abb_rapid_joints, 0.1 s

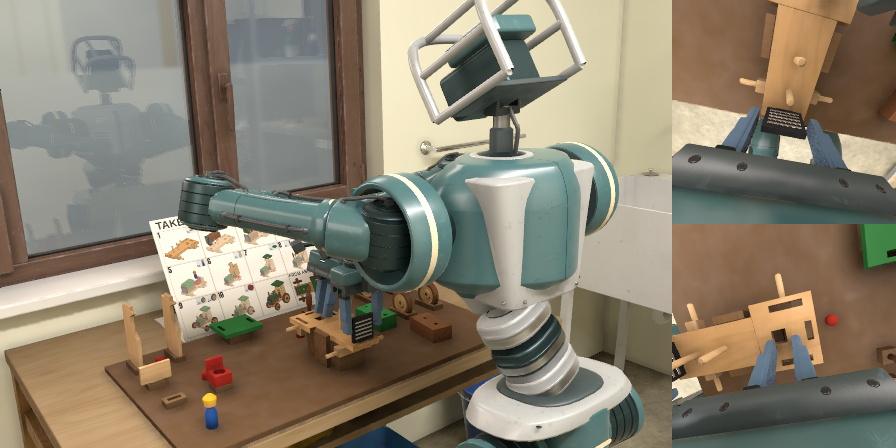R joints 88 6 -100 86 92 -65 -10, 426 101 100, 0 25 -97, 100 0 0, 21. L joints 100 37 -109 138 86 -76 100, 274 113 120, 0 0 -100, 0 -100 0, 62. Torso joints 351. Base. Camera -710 852 640, 79 -55 -25, -58 -81 -4
T_ROB_R: MoveAbsJ [88.4,5.6,-100.0,86.3,91.7,-65.4,-10.1], vmax, fine, tool0;
T_ROB_R: g_MoveTo 20.6;
T_ROB_L: MoveAbsJ [99.9,37.4,-108.9,138.1,85.9,-75.6,99.7], vmax, fine, tool0;
T_ROB_L: g_MoveTo 62.0;
Set_torso [351.5];
Set_base [0.0,0.0,0.0];

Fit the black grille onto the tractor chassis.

T_ROB_R: MoveAbsJ [90.1,7.1,-99.2,89.2,91.8,-66.5,-5.5], vmax, fine, tool0;
T_ROB_R: g_MoveTo 60.6;
T_ROB_L: MoveAbsJ [103.3,38.5,-106.0,138.5,91.4,-77.2,98.3], vmax, fine, tool0;
Set_torso [352.4];
Set_base [-0.2,0.2,0.0];
